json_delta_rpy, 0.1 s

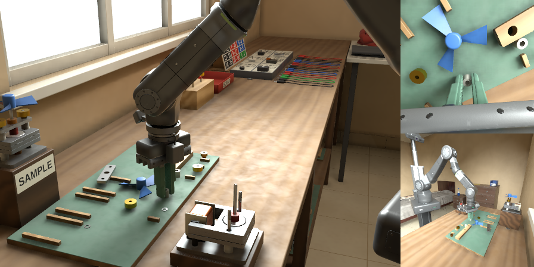R 576 221 29, 0 0 -100, -9 -100 0, 14. Base. Camera -18 809 466, 61 -72 -35, -76 -65 0

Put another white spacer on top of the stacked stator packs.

{"arm": {"position": {"x": -1.2, "y": 0.5, "z": 5.3}, "grip": 0.00}}
